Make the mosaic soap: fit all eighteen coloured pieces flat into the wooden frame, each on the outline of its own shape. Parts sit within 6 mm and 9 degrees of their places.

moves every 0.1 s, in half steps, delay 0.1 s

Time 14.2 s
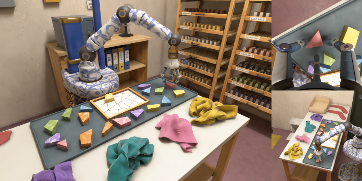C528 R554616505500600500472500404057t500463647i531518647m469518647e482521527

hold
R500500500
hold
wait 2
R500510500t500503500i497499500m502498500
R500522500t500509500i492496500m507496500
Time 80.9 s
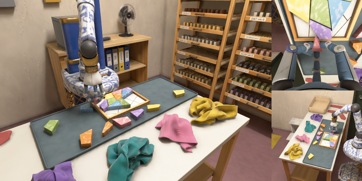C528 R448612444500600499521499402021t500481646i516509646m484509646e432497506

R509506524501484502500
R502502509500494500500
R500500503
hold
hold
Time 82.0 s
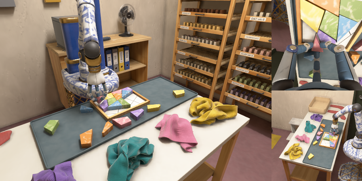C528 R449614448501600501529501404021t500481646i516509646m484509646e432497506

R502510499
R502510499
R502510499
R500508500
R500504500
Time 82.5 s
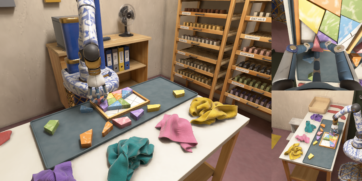C528 R449617448502600501530500405021t500481646i516509646m484509646e433498504

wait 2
Rt500503499i495497498m505497498
R500502500t500501499i498499499m502499499
Rt500499500i501500500m499500500
Rt500499500i501501500m499501500
R500496500t500498500i502501500m498501500
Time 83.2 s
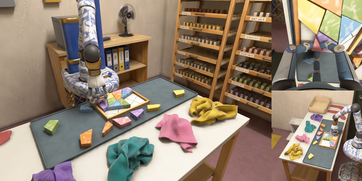C528 R449617448502600501530500404023t500480646i516509646m483510646e433498504

R499490498500502503500t500498500i502502500m498502500
R491482489500510503500t500494500i506503500m495503500
R479478481500520500500t500489500i511506500m490506500
R458482462500536500500t500484501i514508501m486508501
R438488442501556502500t500483501i516509501m484509501
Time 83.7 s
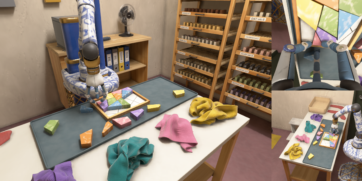C528 R444613443502600501514500401046t500468646i527515646m473515646e432498504

R423494426501570502500
R414498419501578502500t500494500
R408500415498582501500
R410502414498582501500
R411506415498582501500
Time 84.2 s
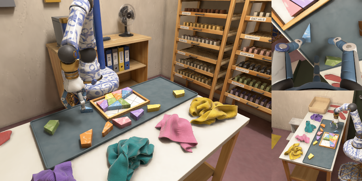C528 R421613421501600501445502417071t500456647i538521647m462522647e434505488

R414510419500580503500
R425516429498568501500
R443518444498552501500
R463512466497534503500
R483508483497518503500e506516485
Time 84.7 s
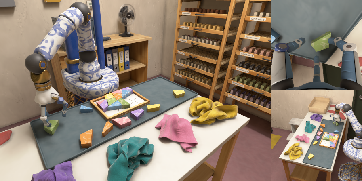C528 R403616405500600501409501459071t500456647i538522647m462522647e433516471

R495502494e506508495
Re503502497
R500500500
hold
hold
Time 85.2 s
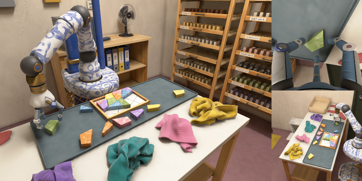C528 R403617404500600500408500462071t500456647i538522647m462522647e434517470

hold
R500510500t500506500i495497500m505497500
R500522500t500512500i490494500m510494500
R500524500t500512500i489494500m511494500
R500520500t500504499i495497499m505497499
R500514500t500502500i498499500m502499500
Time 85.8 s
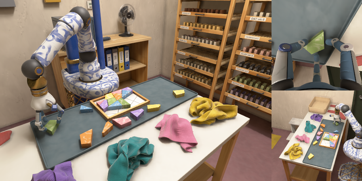C528 R403621404500600500408500462050t500467647i529516647m471516647e434519468

Rt500503499i497498499m503498499
Rt500507499i493496498m507496498
Rt500508498i490494497m510494497
R500500500t500508498i491495497m509494497
hold
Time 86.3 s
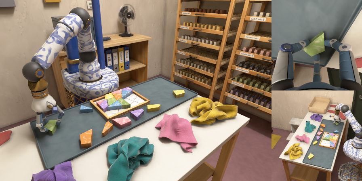C528 R403622404500600500408500462046t500469647i527516646m473516646e434519468

hold
R500490500
R501478502m508493497
R504456507500494500500
R510440512500486500500
R523448528500468500500
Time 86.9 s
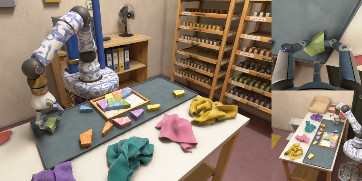C528 R403615405500600500409500459046t500468647i526516646m473516646e434515473

R537468544500448500500
R551484561500430500500
R559494571503418500500i493495498
R563500575503412500500
R566500575502412499500
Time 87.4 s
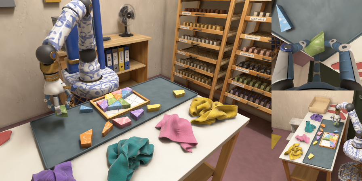C528 R416609419500600500448500415046t500468647i526516646m473516646e432503490

R565500578500412500500
R565500578501410502500
R566500575503410500500
R566500575503412500500
R563502575502414499500
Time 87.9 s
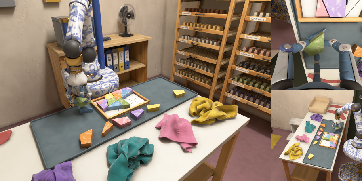C528 R435610442499600499537500407046t500468647i527516646m473516646e428496507

R560506572502416499500
R551512561503428500500
R541512549503442500500
R527508532502464499500i494494498
R513504515500482500500
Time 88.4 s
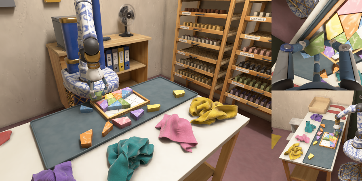C528 R448612457500600500584500445046t500468647i527515646m473516646e426495514

R505502503
R501500502502500499500
Rm507493498
hold
hold
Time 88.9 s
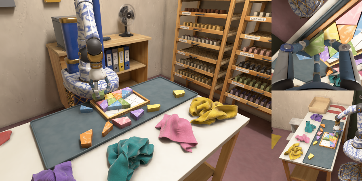C528 R449612458500600500585500448047t500468647i527515647m473516647e426495514

hold
R500504500500502500500
R500508500500504500500
R500510500t500507498i494496498m506493497
R500510500
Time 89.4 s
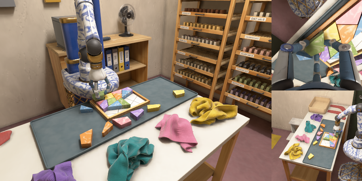C528 R449614458500600500584500446047t500468647i527515646m473516647e427495513

R503508497
R503508495t500508498
R503508495i494495498
R502508499
R500506500m507493497
